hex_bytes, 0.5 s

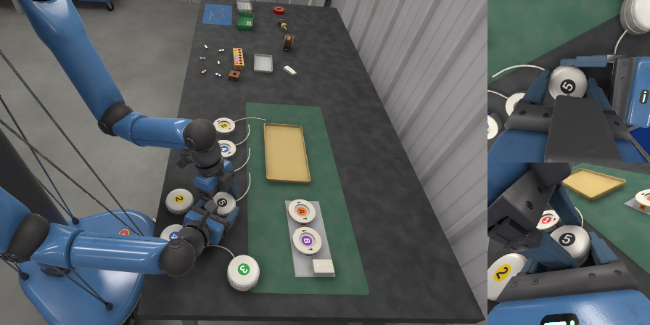R -4 710 451, 38 40 83, 91 0 -42, 75. L 2 699 451, 27 94 -20, -59 0 -81, 74. Camera 729, 6 76 65, 100 -8 0

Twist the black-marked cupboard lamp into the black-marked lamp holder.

8008017FC7EE8037F513E7EA80481F800800800199
